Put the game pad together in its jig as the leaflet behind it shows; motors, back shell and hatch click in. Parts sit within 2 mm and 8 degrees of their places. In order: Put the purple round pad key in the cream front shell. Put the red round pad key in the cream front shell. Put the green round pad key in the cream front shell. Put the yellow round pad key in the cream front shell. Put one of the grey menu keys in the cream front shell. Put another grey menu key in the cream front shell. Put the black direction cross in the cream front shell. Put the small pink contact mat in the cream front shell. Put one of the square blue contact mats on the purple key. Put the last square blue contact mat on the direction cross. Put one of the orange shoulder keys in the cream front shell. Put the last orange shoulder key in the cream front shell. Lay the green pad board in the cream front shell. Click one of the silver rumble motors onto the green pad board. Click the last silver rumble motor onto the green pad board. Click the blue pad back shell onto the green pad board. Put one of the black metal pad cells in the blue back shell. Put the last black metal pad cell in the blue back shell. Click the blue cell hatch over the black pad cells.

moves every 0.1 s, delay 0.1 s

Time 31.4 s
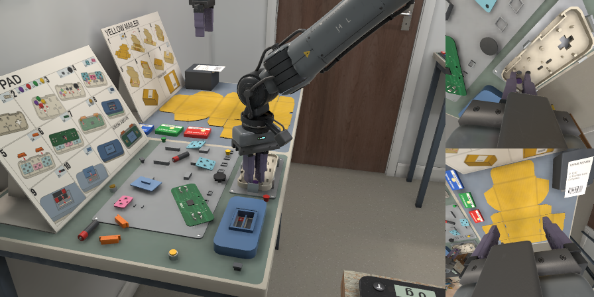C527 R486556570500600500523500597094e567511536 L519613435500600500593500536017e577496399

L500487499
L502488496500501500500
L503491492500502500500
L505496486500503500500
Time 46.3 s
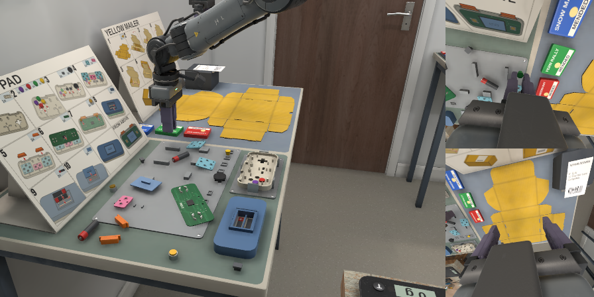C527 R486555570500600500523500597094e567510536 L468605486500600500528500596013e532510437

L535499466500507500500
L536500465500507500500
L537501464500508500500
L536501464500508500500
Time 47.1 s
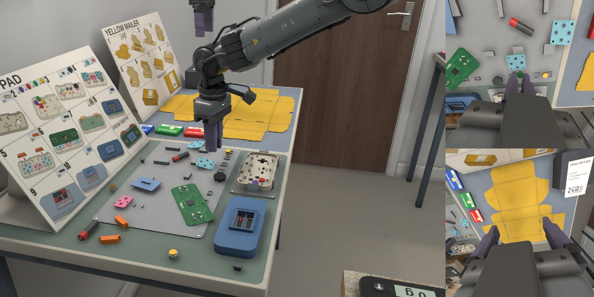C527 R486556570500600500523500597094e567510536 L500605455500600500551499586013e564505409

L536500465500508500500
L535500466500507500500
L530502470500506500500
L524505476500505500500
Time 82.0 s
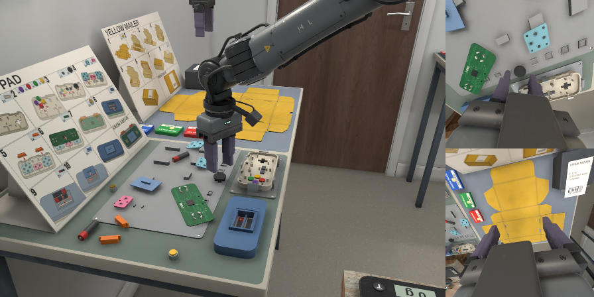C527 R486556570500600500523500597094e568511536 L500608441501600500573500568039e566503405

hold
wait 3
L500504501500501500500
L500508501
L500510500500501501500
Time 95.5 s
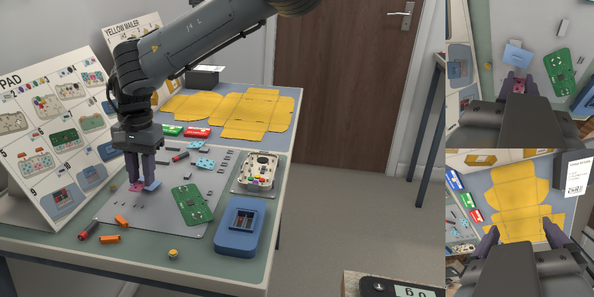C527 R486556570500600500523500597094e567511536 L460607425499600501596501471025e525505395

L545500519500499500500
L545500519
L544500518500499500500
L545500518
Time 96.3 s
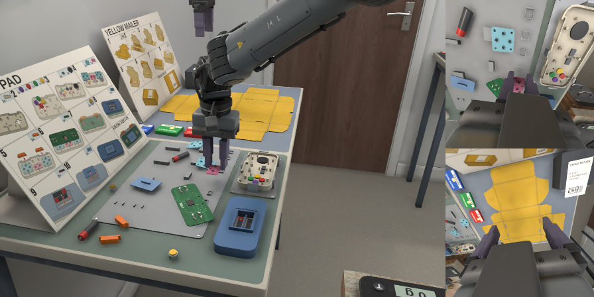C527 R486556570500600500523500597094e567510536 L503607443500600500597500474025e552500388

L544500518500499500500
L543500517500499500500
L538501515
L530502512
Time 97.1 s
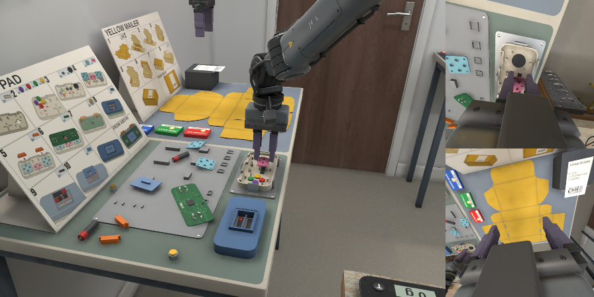C527 R486556570500600500523500597094e567510536 L527608452500600500597500477025e556498386

L500503500
hold
L500501500
hold
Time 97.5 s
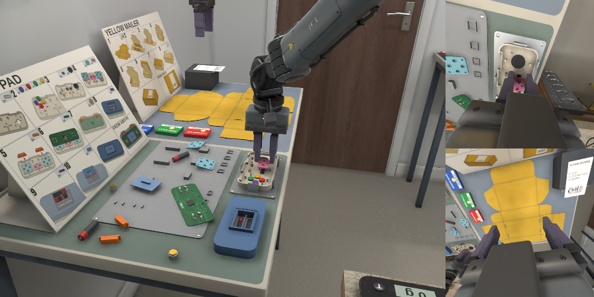C527 R486556570500600500523500597094e568510536 L527609452500600500597500477025e556499386

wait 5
L500501500
L500502500
L500503500500501500500
L500504500
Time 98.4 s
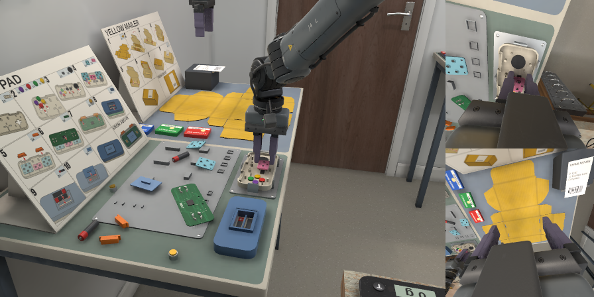C527 R486556570500600500523500597094e568510536 L527610452500600500597500476025e555499387

L500504501
L500504501
L500503500
L500503500
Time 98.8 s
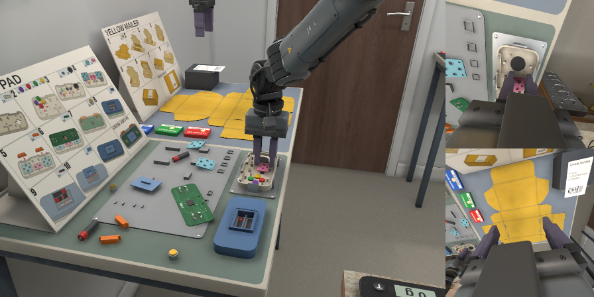C527 R486556570500600500523500597094e568510536 L527612452500600500597500476026e555500388

L500502500
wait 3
L500500500500500500504
hold
hold
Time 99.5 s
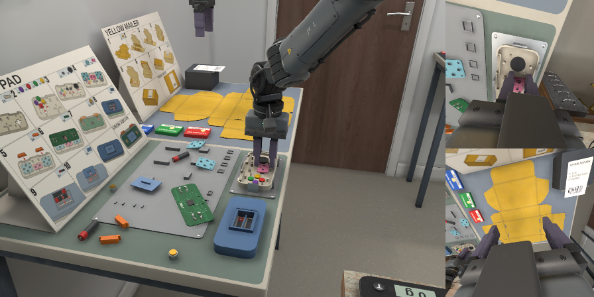C527 R486556570500600500523500597094e568510536 L527613452500600500597500476025e555500388

hold
hold
hold
L499496500
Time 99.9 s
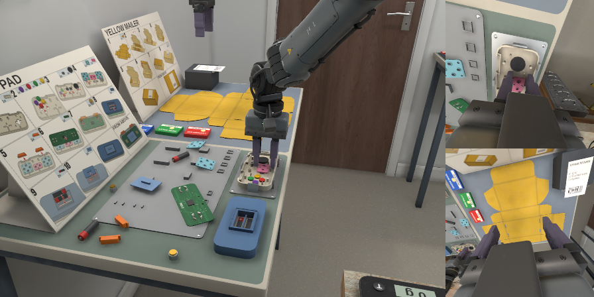C527 R486556570500600500523500597094e568510536 L527613452500600500597500476029e555500388

L499493500
L498490500500497500500e507497497
L495488501501493500500
L487489503502483499500
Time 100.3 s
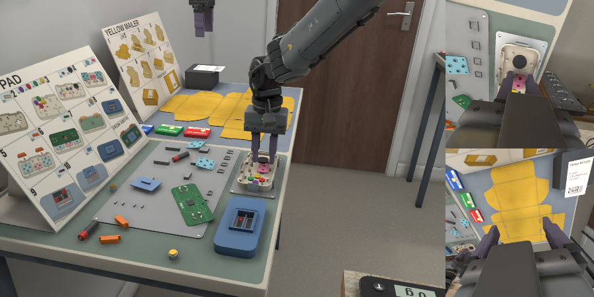C527 R486556570500600500523500597094e567511536 L526608453500600501598500481029e557499387

L477492505504472499500
L469496507505462501500
L463499508506455502524
L460500508506452502500
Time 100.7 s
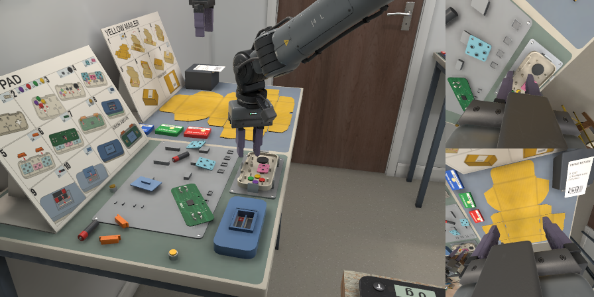C527 R486556570500600500523500597094e567511536 L512606455497600508593500536030e567500398

L459500507505452503500
L459500506504453505500
L461500505504455505500e502507542
L468501504502463504500e498505537
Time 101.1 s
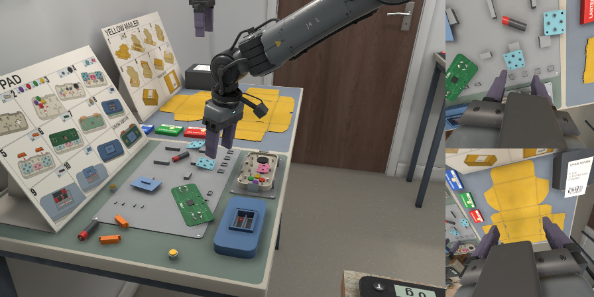C527 R486556570500600500523500597094e568511536 L497606458486599509553499585054e570503411

L477502503501473504500
L487504501500485503500
L495504500500494501500
L498502501
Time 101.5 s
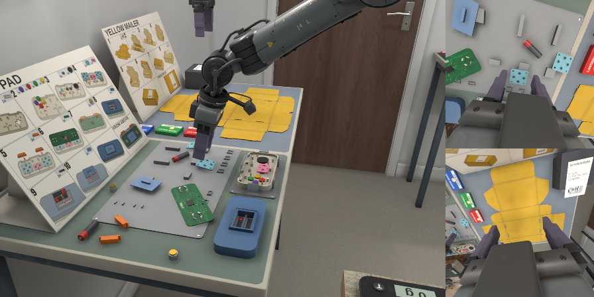C527 R486556570500600500523500597094e568511536 L488608459479598505520499598053e568505424

hold
L500501500
hold
hold
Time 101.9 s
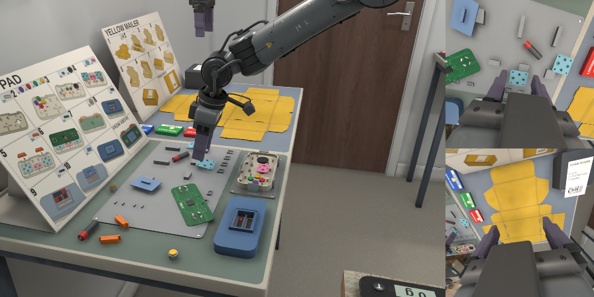C527 R486556570500600500523500597094e568511536 L488608459479598505520499598053e568505425

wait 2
L500504500
L499507501
L498509501
L498510501
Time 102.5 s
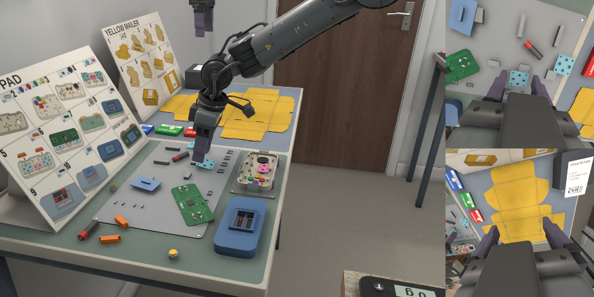C527 R486556570500600500523500597094e567511536 L488610459479598505520499598053e567505425

L498509501
L498507501
L499505500
L499503500
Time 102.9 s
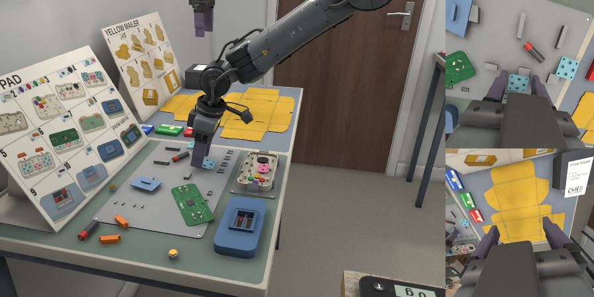C527 R486556570500600500523500597094e568511536 L487614459479598505520499598053e564506426

hold
hold
L500500500500501500497
hold
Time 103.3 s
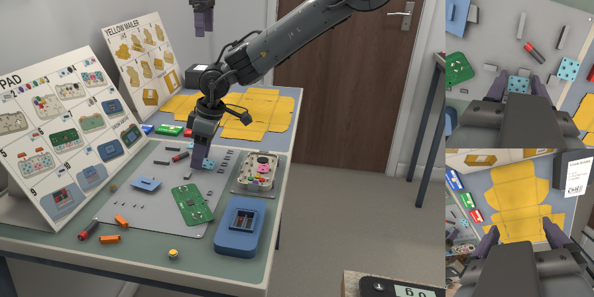C527 R486556570500600500523500597094e568511536 L486614459479598505520499598053e564507426

hold
hold
hold
L500500500500500500497
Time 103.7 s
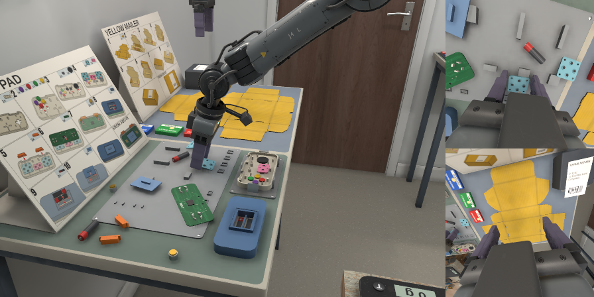C527 R486556570500600500523500597094e568511536 L486614459479598505521499598050e564507426

hold
L500500500500500500497
hold
L500500500500500500497
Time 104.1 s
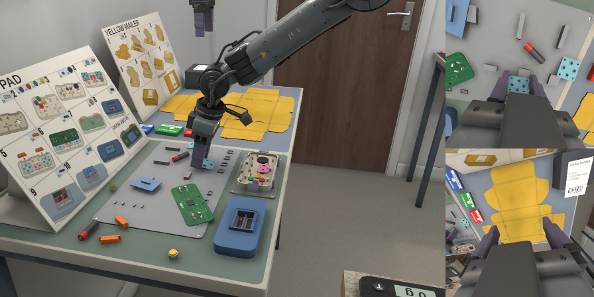C527 R486556570500600500523500597094e567511536 L486614459479598505521499598044e564507426

hold
hold
L500500500500500500497
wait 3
L500500500500500500497e497501493
Le491502479
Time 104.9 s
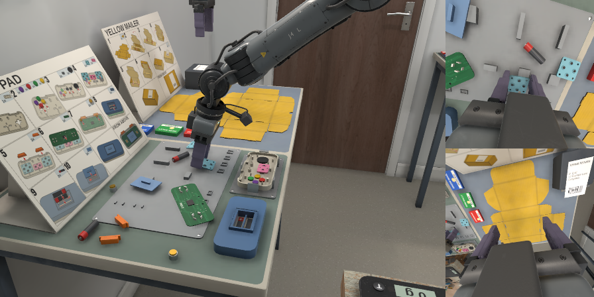C527 R486556570500600500523500597094e568510536 L486614460479598505521499598042e563507425

Le486503470
Le483502469
Le481501471
Le479500472
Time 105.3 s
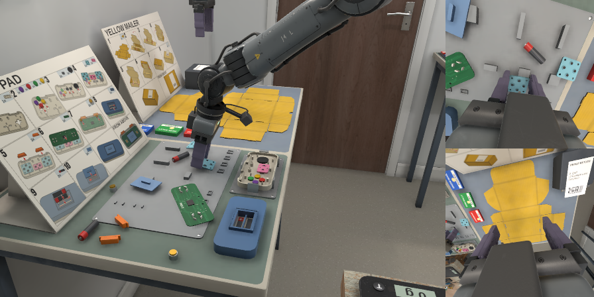C527 R486556570500600500523500597094e567511536 L486614459479598505521499598042e558508415

Le477499474
Le477498477
L500498500e484498484
L500494500e495498491
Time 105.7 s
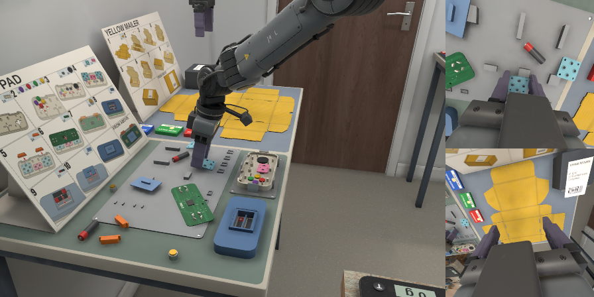C527 R486556570500600500523500597094e568510536 L486614459479598505521499598042e547507402

L502489499500497499500e504498494
L505486497500494499500
L511487491500486498500
L518489484500476496500
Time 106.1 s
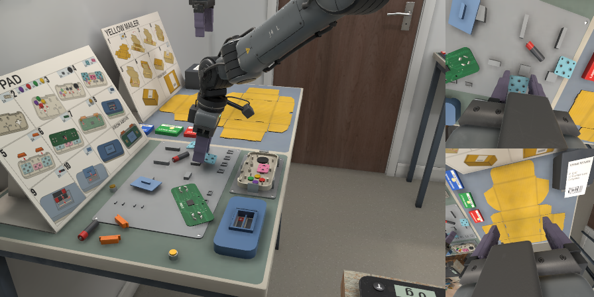C527 R486556570500600500523500597094e567511536 L489609457481598503509499600042e551506400

L525493479500468495500
L530498475500461495500
L532500473501458495500
L532501474502458495500
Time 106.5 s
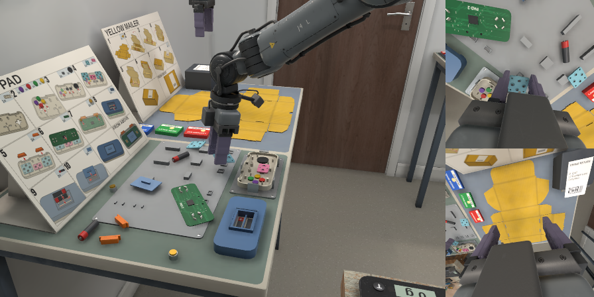C527 R486556570500600500523500597094e567511536 L500607448488599496461499592042e563503402

L532501474503458495500e540487525
L532500475504458496500e538485529
L528500477504463497500
L523502482503470498500
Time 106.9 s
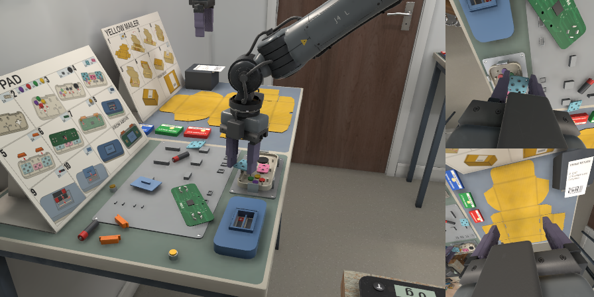C527 R486556570500600500523500597094e567511536 L515607436499600498410500544042e584496417

L515503488502479499500
L508503494501489499500
L503504498500496500500
L500504500
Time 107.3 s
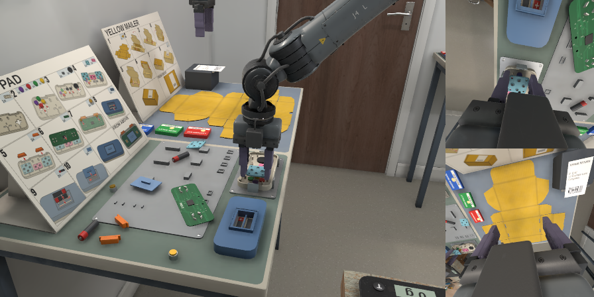C527 R486556570500600500523500597094e567511536 L520608432500600500403500525042e588494424

L500503500
L499502500
hold
hold
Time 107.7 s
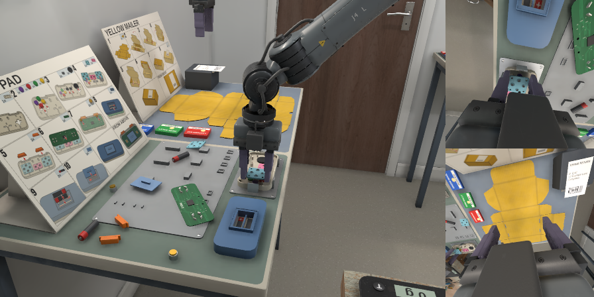C527 R486556570500600500523500597094e567511536 L520609432500600500403500525042e587494424

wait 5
L500501500
L500502500
L500502500
L500502500
L500503500
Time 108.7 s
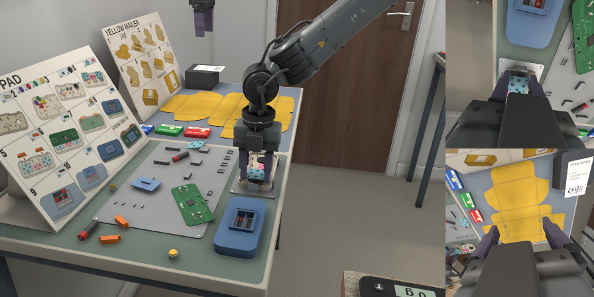C527 R486556570500600500523500597094e567511536 L520610432500600500403500525042e587495425

L500504501
L500503501
L500502500
hold
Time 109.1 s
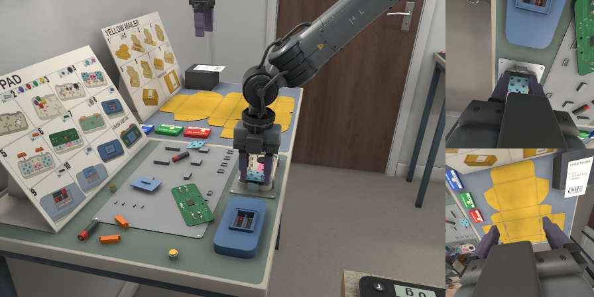C527 R486556570500600500523500597094e567511536 L520612432500600500403500525042e586495425

hold
hold
L500500500500500500505
hold
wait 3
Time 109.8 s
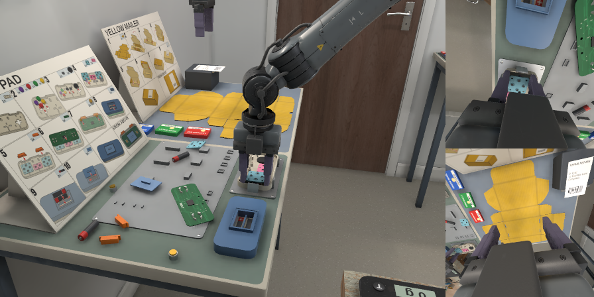C527 R486556570500600500523500597094e567511536 L520612432500600500403500525047e586495425

hold
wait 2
L500497500
L499493501
L498490504500503500500
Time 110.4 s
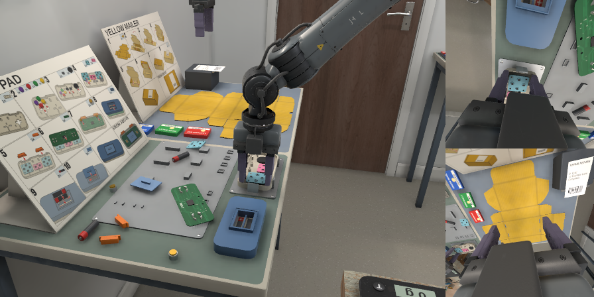C527 R486556570500600500523500597094e567511536 L520611432500600500403500525047e586495425

L495489508501508500500
L489491518502516499500
L481494529503525498506
L475497538503533498500
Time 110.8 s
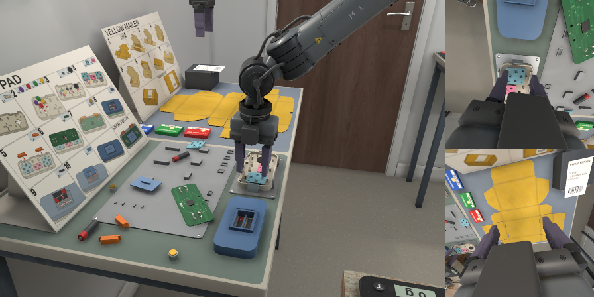C527 R486556570500600500523500597094e567511536 L516607438501600502409500542047e584497420

L473500542504538497500
L472500543504539496500
L472500544503539496500
L472500544502539496500
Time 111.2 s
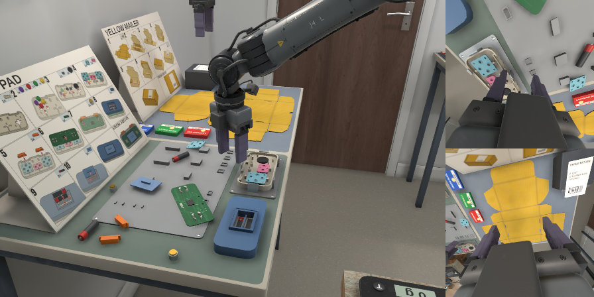C527 R486556570500600500523500597094e568511536 L504606457508600504447500585053e565506417

L472499543502539495500
L473499542501538495500
L475500540501536495500
L479501531500530496500
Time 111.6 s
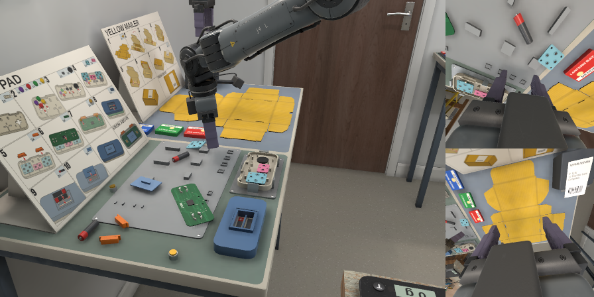C527 R486556570500600500523500597094e568511536 L492606476516599499505501600053e541511426

L484502523500522497500
L492504512500512498500
L497504505500504500500
L500503501500501500500
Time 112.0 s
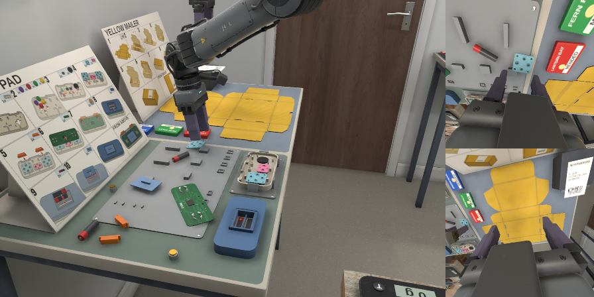C527 R486555570500600500523500597094e568511536 L486608484519598493533500594053e531511431

hold
hold
hold
hold
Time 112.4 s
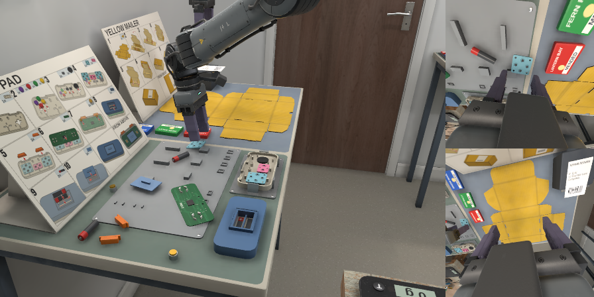C527 R486556570500600500523500597094e567511536 L486608484518598493533500594053e531511432

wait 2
L501504500
L502508500
L502510500
L502510500
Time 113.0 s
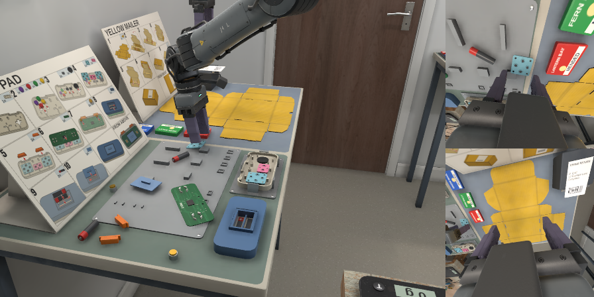C527 R486556570500600500523500597094e567511536 L486610484518598493533500594053e530511432

L502509500501500500500
L502507500
L501505500
L500503500
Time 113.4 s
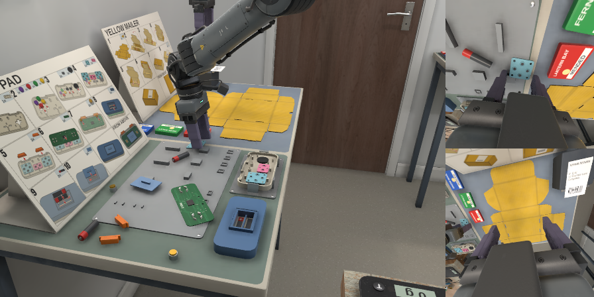C527 R486556570500600500523500597094e567511536 L487614484519598494533499594053e529511433

hold
hold
L500500500500500500497
hold
hold
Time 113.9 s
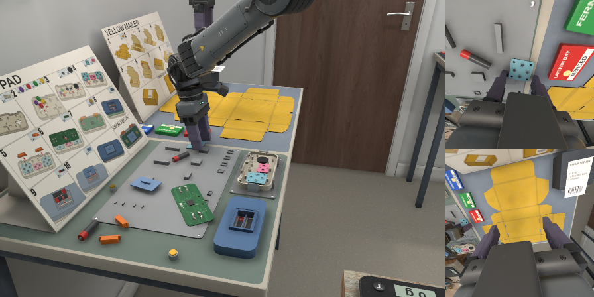C527 R486556570500600500523500597094e567511536 L487615484519598494533499594050e529511433

L500500500500500500497
hold
L500500500500500500497
hold
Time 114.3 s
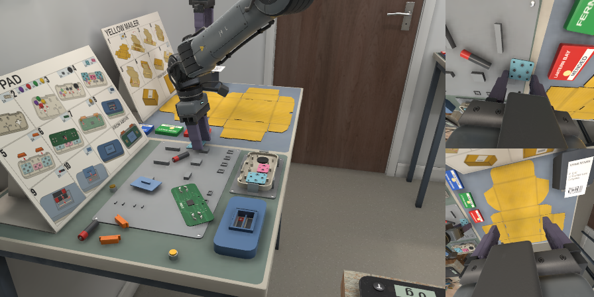C527 R486556570500600500523500597094e567511536 L487615484519598494533499594044e529511433

L500500500500500500497
hold
L500500500500500500497
hold
L500500500500500500497
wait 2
L500496500
L501492499
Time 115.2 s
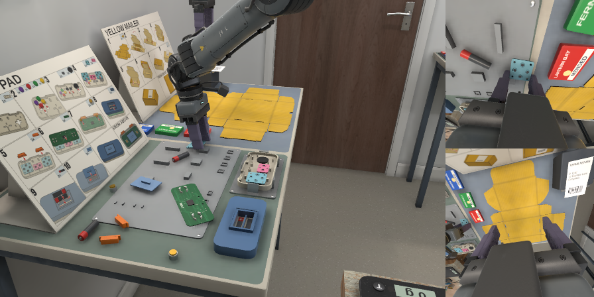C527 R486556570500600500523500597094e567511536 L487614484519598494533499594042e529511433

L503489498500497500500
L507487497500492501500
L516487493500481502500
L526490489500470503500e541499479
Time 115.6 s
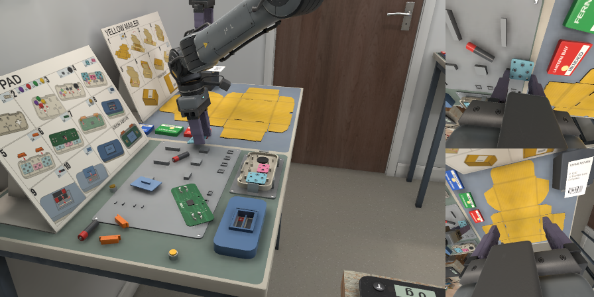C527 R486555570500600500523500597094e567511536 L489609483518598496524500597042e538511429

L534495485500462504500
L536499482499457505500
L538500481498454506500
L539500481497454505500
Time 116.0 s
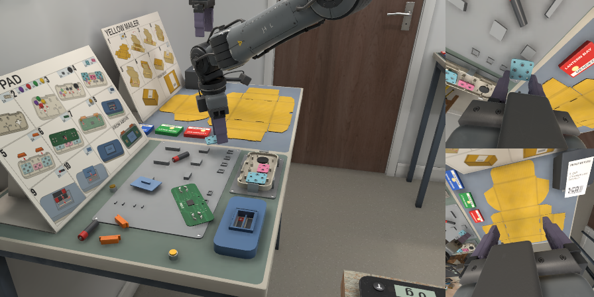C527 R486556570500600500523500597094e567511536 L502607477512599504472500596042e554509422

L539500480497454504500
L537501481496456504500
L533501483496462503500
L526502487496469502500
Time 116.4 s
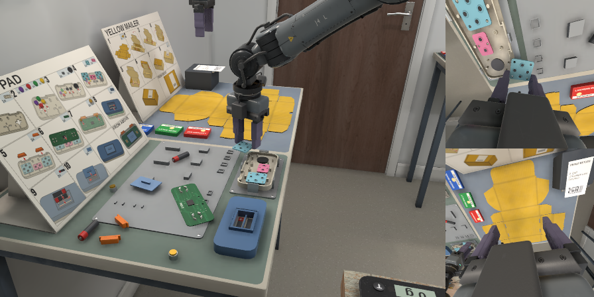C527 R486556570500600500523500597094e567511536 L521607468502600503412500548042e579499420

L516503492497481501500
L507504496499491501500
L503504498499497500500
L501504500e497502499
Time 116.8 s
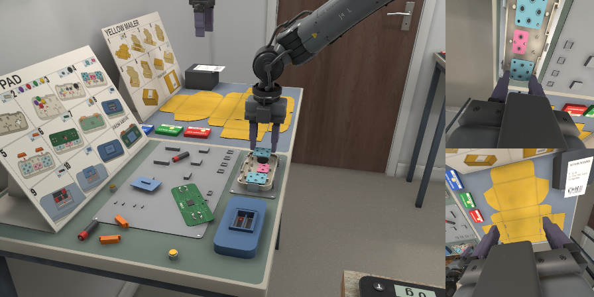C527 R486556570500600500523500597094e567511536 L527608464500600501403499524042e583497423

L499503501500500500500e497502498
hold
L500501500
L500501500
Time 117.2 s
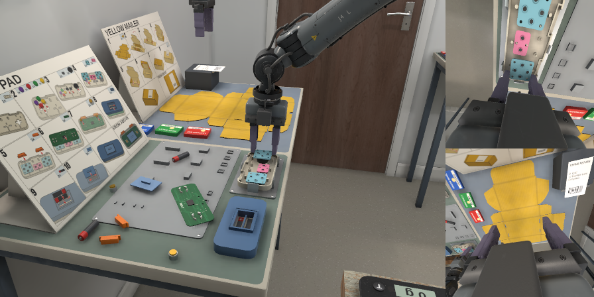C527 R486556570500600500523500597094e567511536 L528609464500600500403500523042e583498423

hold
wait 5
L500501500
L500502501500501500500
L500503501
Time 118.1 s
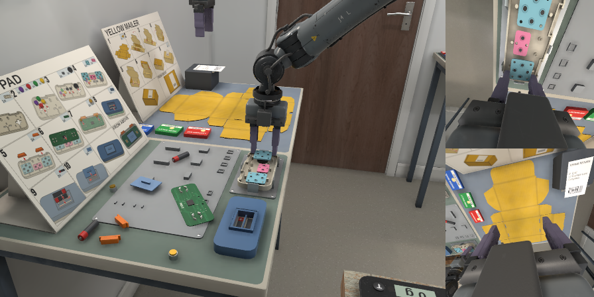C527 R486556570500600500523500597094e567511536 L528610464500600500403500524042e582498423

L500503500
L500503500
L500503500
L500502500
